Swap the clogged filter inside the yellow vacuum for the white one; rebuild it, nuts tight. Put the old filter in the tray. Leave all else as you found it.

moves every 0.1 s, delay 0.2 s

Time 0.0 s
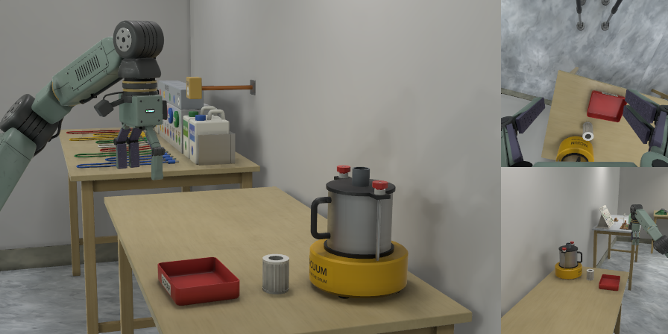C510 R449560580500600500446500584120e384543625

hold
R500498500
R500492500e500492500
R500485500e500484500
R500478500e500478500
R500474500e501476499
R500472500e501475498
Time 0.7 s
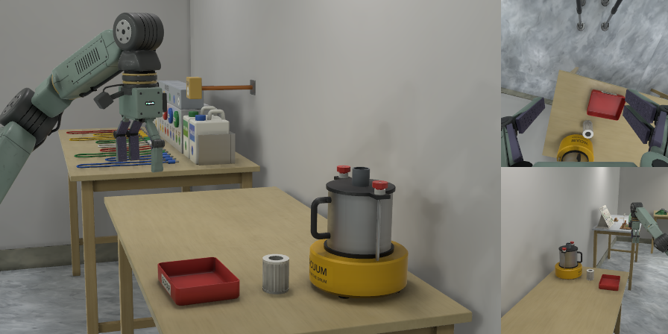C510 R449555580500600500446500584120e384537625

R500475499e501477499
R500478500e500478500
R500479500e500478500
R500480501e499479500
R500479500e500479500
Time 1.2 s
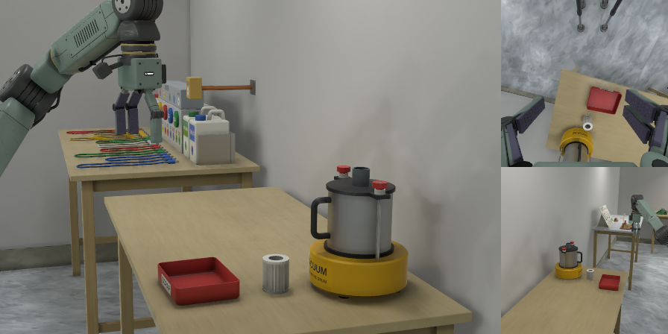C510 R449543580500600500446500584120e385527624

R500479500e500479500
R500479500e500479500
R500483500e500480502
R500490500e499485503
hold
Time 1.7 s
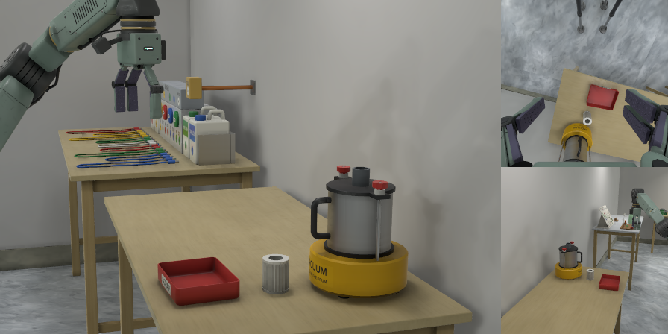C510 R449532580500600500446500584120e384516624

hold
hold
hold
hold
R500499500 B502500498
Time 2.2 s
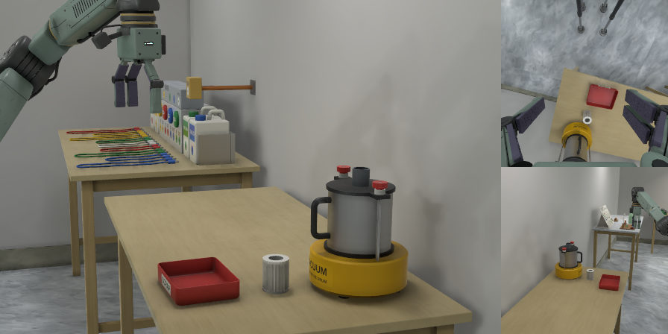C510 R449531580500600500446500584120e384513625

B511501493
B524501485
B537502477
B549502469
B557503464
B563502460
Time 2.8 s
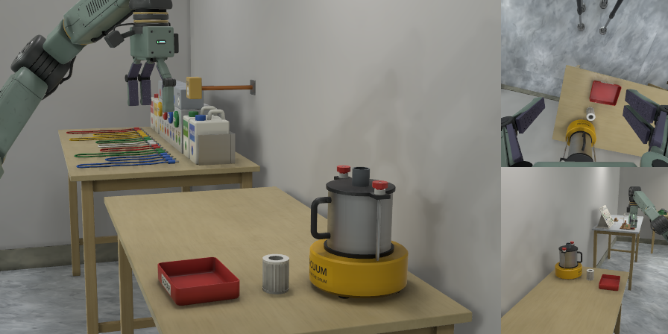C510 R461530580500600500450500587120e401513628

B566502458
B567502457
B564502459
B557502463
B548502469
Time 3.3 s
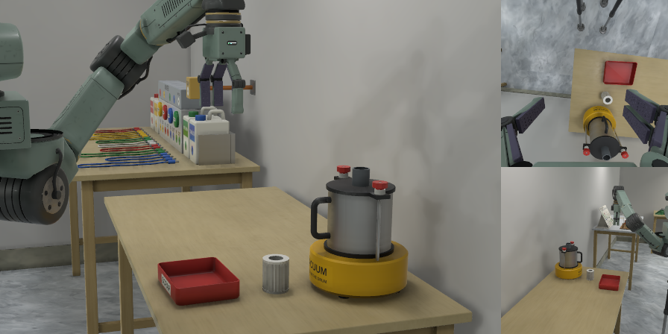C510 R495530576500600500464500593120e444513633

B538502475
B526502483
B512501492
hold
hold
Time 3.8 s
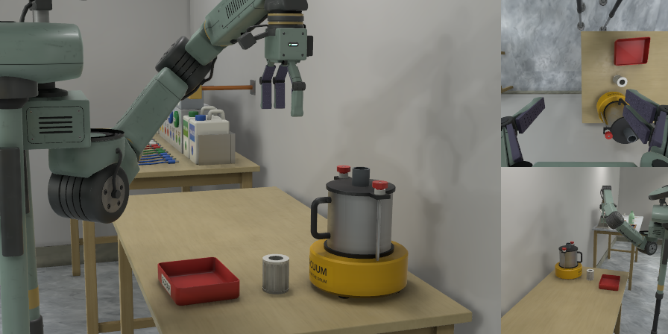C510 R516531571500600500472500596120e465513632

hold
hold
hold
hold
R505502504500500500460
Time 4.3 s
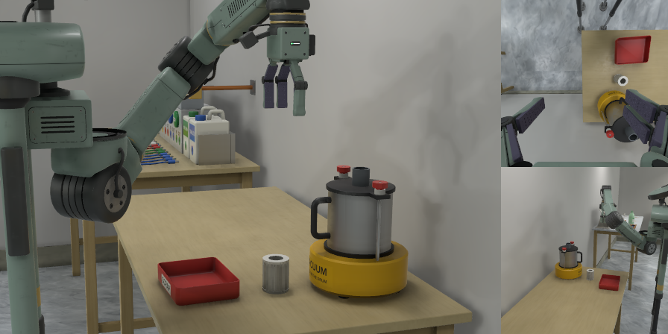C510 R516530571500600500472500596120e466513632

R512506510500500500460
R522511519500500500460
R531515527500500500460e507512505
R538518532500499500460e508513505
R541519534500499500460e510514504
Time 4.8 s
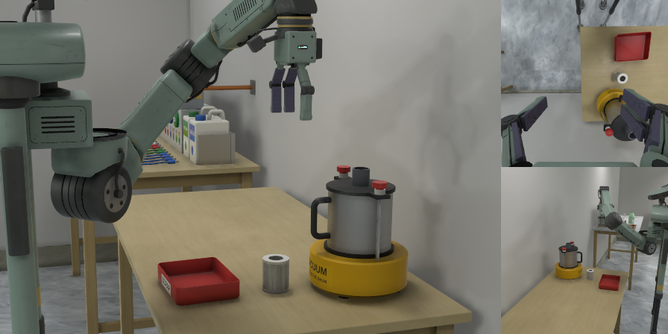C510 R521533575500600500472500596111e468515634

R542520536500499500460
R541520535501500499460
R541520535501500499500
R541519535
R541519535500499499500
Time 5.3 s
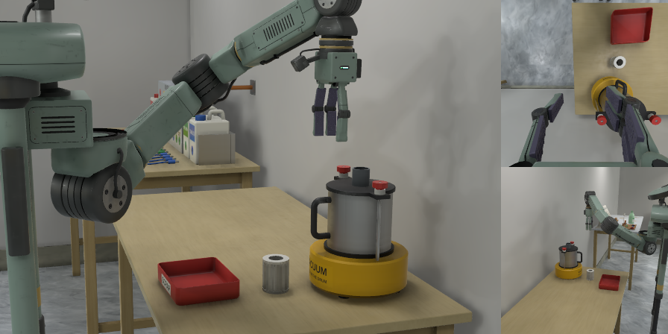C510 R541542592499600500471500596066e474523635

R541520534
R538521532
R531521526
R520520517
R510517508
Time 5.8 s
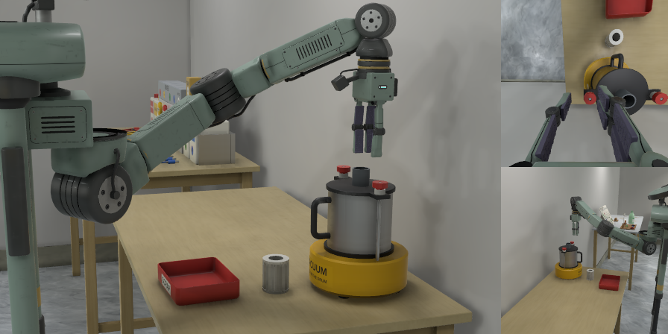C510 R561553610499600499471501596044e483529632

R503510502501499499500
hold
hold
hold
R499506500
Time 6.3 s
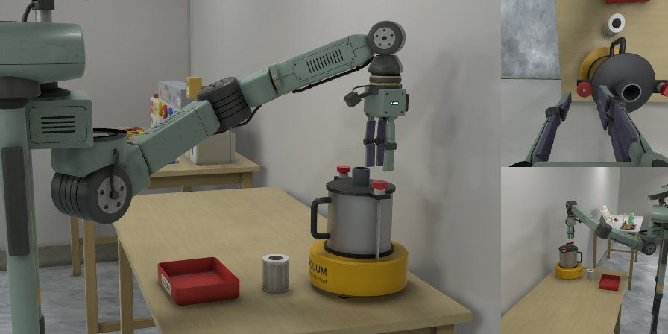C510 R567560614500600500470500595045e486533632

R499512499
R499518499
R499520499
R499518500
R500513500
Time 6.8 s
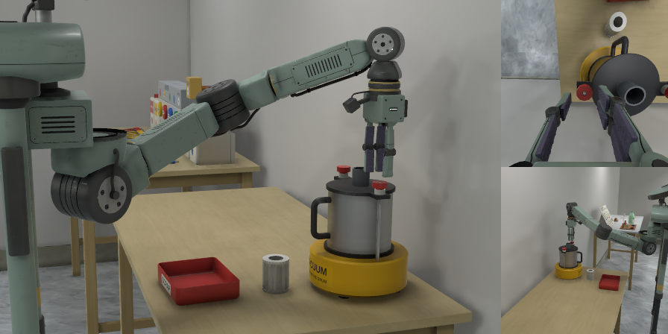C510 R566565614500600500470500595044e484536635

hold
R500502500
hold
R500500500500500500460
R500500500500500500460
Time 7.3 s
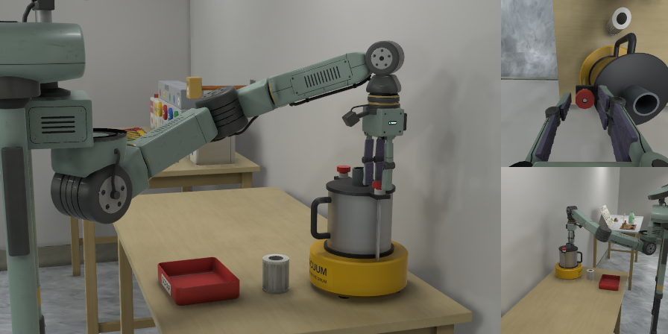C510 R566569614500600500470500595045e484538636

R500500500500500500460
R500500500500500500463
hold
hold
hold
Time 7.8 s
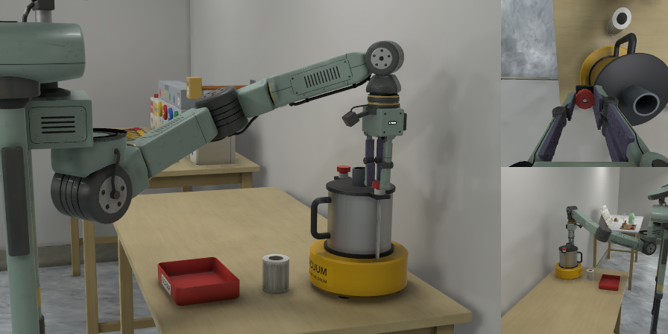C510 R566569614500600500470500595030e484538636

hold
hold
hold
R500500501500475500500
R500500501500450500500
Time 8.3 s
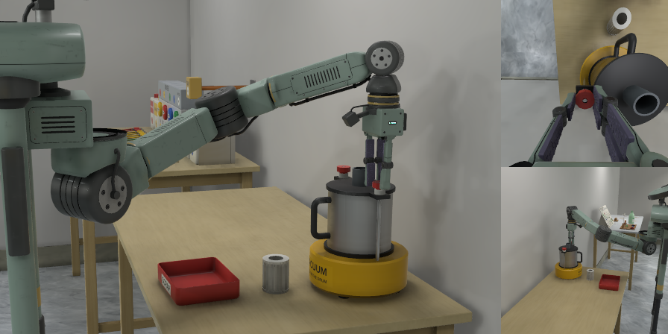C510 R566569614500600500470500595029e484538636

R500500501500438500500
R500500501500438500500
R500500501500437500500
R500500501500436500500
R499500500500436500500
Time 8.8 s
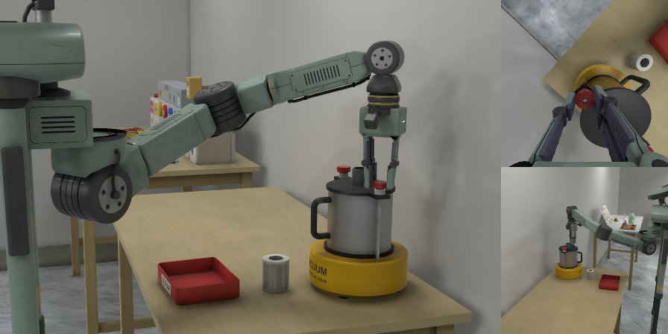C510 R567569614500600500407500538029e483535635

R499500500500438500500
R499500500500436500500
R499500500500438500500e496488497
R499500500500437500500
R499500500500436500500
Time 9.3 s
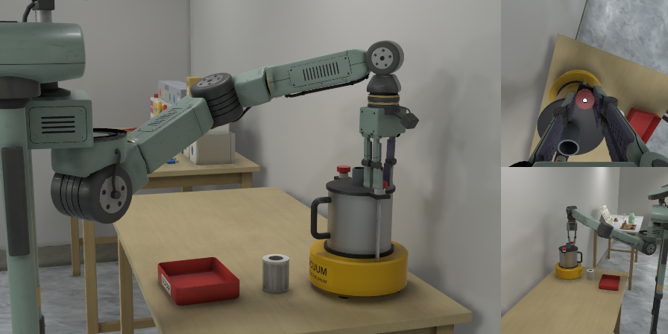C510 R567569614500600500426500433029e482531634

R499500499500436500500
R499500499500436501500e500497498
R500500499500437501500
R500500499500437500500e502503501
R500500499500436500500
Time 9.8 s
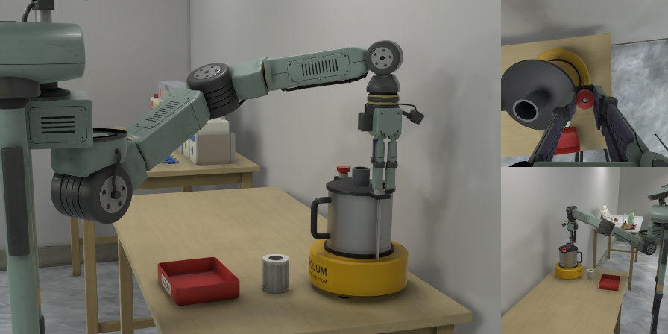C510 R566569614500600500539500408029e480526633

R500500499500437500500e499499500
R500500499500438500500e501501500
R501500499500437500500
R501500499500437500500e502503500
R501500499500442500500
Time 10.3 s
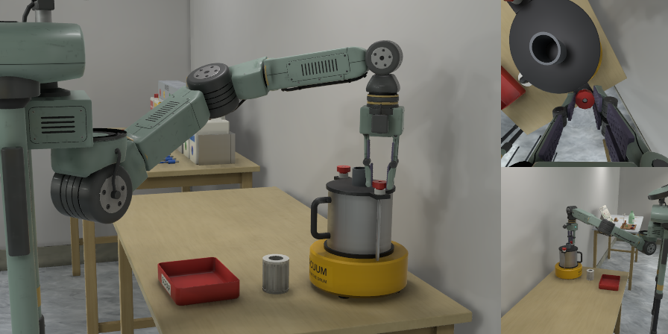C510 R566569614500600500600500496029e480526633

R501500500500462500500
R501500500500484500500
hold
hold
R500500500500500500500
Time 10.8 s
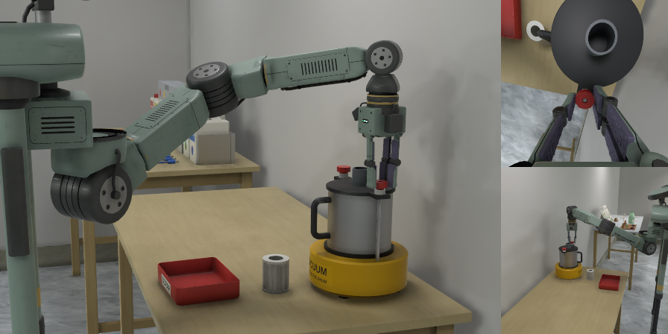C510 R566569614500600500587500550029e480526633

hold
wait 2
R500500500500507500511
R501500500500516500500
R501500500500534500500
R500500500500550500500
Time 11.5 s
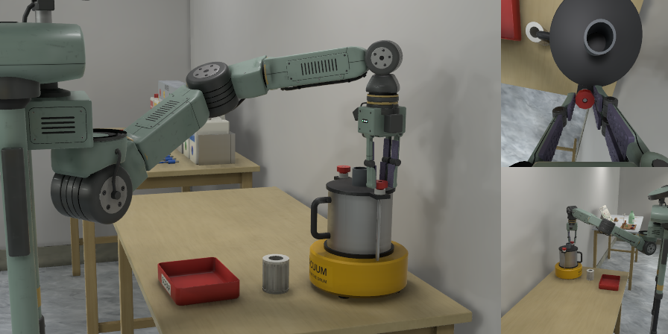C510 R566569614500600500589500545031e479526633

R500500500500560500500
R500500500500561500500
R500500500500561500500
R500500500500561500500
R500500500500561500500
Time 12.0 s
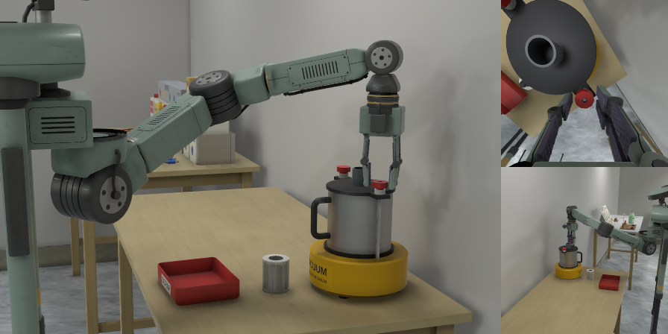C510 R566569614500600500590500456040e481530634

R500500500500562500500
R500500500500562500500
R500500500500561500500
R500500500500561500500
R500501500500560500500
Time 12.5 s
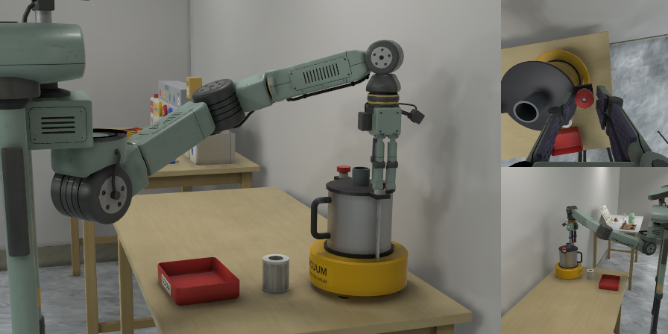C510 R566569614500600499502499400040e483534635

R500500500500561500500
R500500500500561500500e500501500
R500500500500562500500e498498500
R500500500500562500500
R500500500500561500500
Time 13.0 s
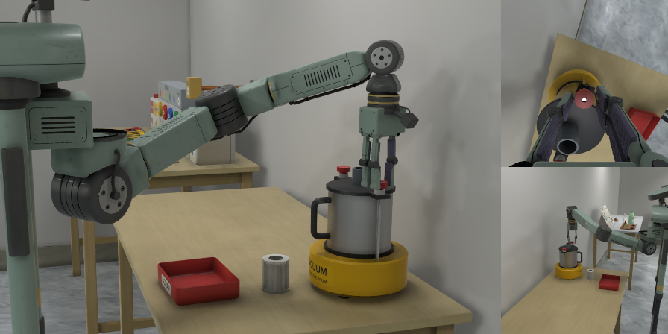C510 R566569614500600500413500451040e484537635

R500500500500562500500e501502500
R500500500500562500500e497496500
R500500500500560500500
R500500500500561500500
R500501500500557500484
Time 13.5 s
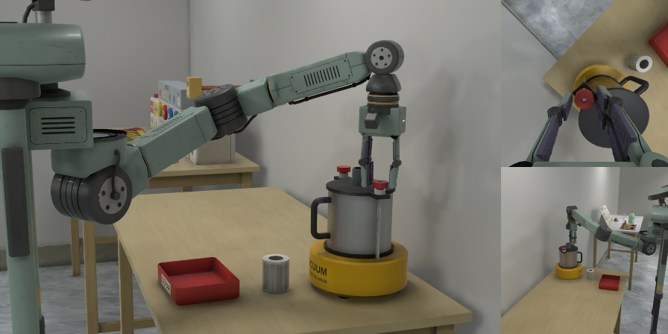C510 R566569614500600500416500554040e484537635

R500500500500540500500
R500500500500515500500
R500499499500481500500
R500500500500453500500
R500499501500439500500
